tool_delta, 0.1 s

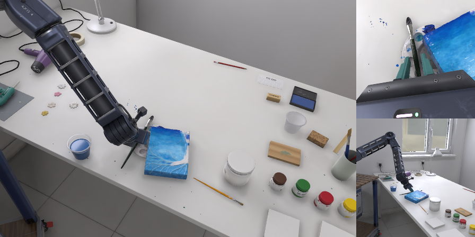R -73 855 730, 20 79 58, 94 0 -34, 28. Camera 1633, 6 71 70, 100 -9 0

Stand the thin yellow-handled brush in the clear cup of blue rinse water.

R510501487498500497504
